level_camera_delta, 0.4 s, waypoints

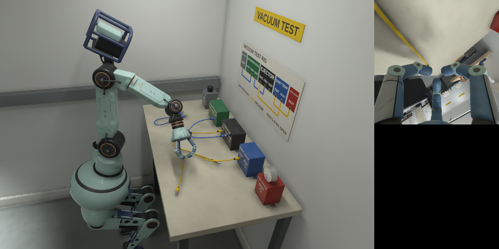R 11 817 950, 25 74 -63, 43 -67 -61, 21, tips 0 -18 133, 16 9 133, -16 10 132. Base. Camera 911, 1 55 84, 100 -2 0

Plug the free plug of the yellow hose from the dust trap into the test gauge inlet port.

R478515451516583447500t500500500i501500500m500500500 B500500500
